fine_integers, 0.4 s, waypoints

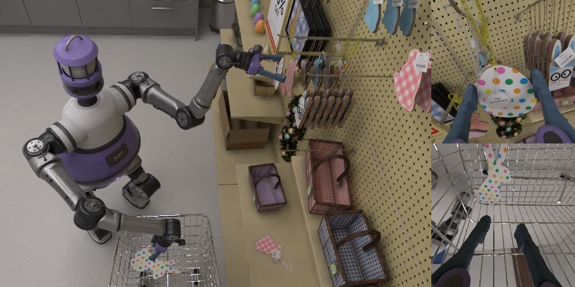R 559 -163 752, -21 -33 -92, 51 -84 18, 45. L 603 477 1423, 78 61 -13, 61 -79 0, 93. Camera 1007 -469 2306, -33 48 -81, 76 65 8
55929,-16316,75167,27481,7234,-4259,4513,60308,47657,142292,-19781,-6721,-17294,9334

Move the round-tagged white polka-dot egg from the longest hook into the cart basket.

56395,-16649,88046,28219,11846,-215,4513,53489,39371,141315,-20022,-6807,-17598,8504
